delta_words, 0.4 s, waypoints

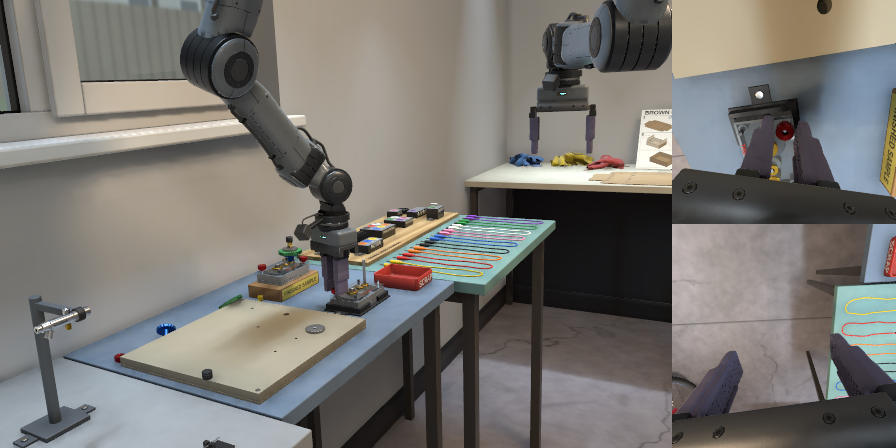R 453 140 1260, 0 100 0, -92 0 40, 94. L -21 390 1197, 0 100 0, -63 0 77, 24. Base. Camera 1239, -1 21 98, 100 6 0

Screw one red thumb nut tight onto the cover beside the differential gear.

R right 0 L left 1 ccw 50 B500500500
